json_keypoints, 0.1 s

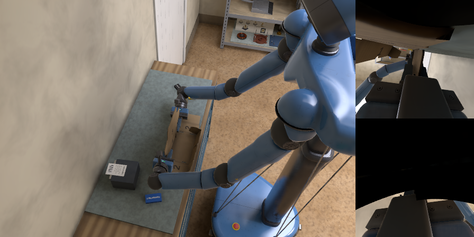R 531 -86 46, -7 94 -33, -100 -8 -2, 7. L 529 72 58, 1 -94 -35, 100 0 1, 15. Base. Camera 279 836 1336, 16 -60 -78, -97 -26 0
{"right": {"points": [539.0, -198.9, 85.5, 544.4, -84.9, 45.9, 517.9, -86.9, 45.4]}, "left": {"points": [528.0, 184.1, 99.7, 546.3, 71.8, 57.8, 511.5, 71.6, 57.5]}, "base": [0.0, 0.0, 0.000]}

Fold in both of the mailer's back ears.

{"right": {"points": [536.2, -198.8, 81.1, 541.8, -85.8, 39.8, 521.9, -86.8, 39.2]}, "left": {"points": [520.5, 200.3, 97.8, 552.2, 90.0, 54.6, 501.8, 87.2, 54.4]}, "base": [0.0, 0.1, 0.000]}
